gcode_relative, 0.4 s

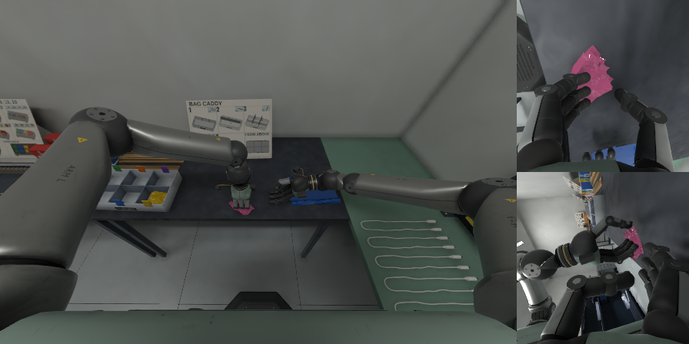R 530 -46 876, 0 98 -22, 0 -22 -98, 20, tips 0 27 111, 23 66 147, 0 65 146, -23 65 147. L 539 64 785, 18 0 -98, 98 -5 18, 35, tips 0 27 145, 23 -27 147, 0 -26 147, -23 -26 147. Base. Head 0 49. Camera 133 -1 1429, 66 0 -75, 0 -100 0

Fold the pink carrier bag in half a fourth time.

T1 G91 G1 X0.1 Y0.3 Z0.0 A0.0 B0.0 C0.0 S20.2
T2 G91 G1 X-7.1 Y-6.2 Z-0.5 A-0.1 B-0.3 C-15.1 S36.4
T2 M100 (index) 0.0 1.0 -0.2
T2 M100 (ring) 0.0 1.0 0.3
